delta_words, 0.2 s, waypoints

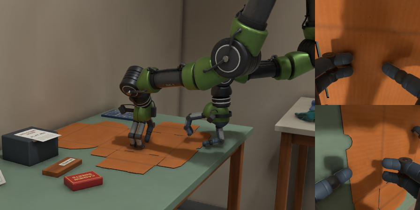R 138 436 1413, -54 82 16, -79 -57 23, 44, tips 0 -32 129, 12 29 130, -12 29 130. L -36 451 1389, 0 100 2, 39 -2 92, 43, tips 0 31 129, 12 -30 130, -12 -29 130. Base. Camera 455, 1 22 98, 100 -3 0

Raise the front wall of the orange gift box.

R left 4 away 2 tipaway 0 close 2t500502501i500500500m500500500 L right 5 down 17 near 4 tipnear 1 open 9t500507504i500500501m500497503 B500500500
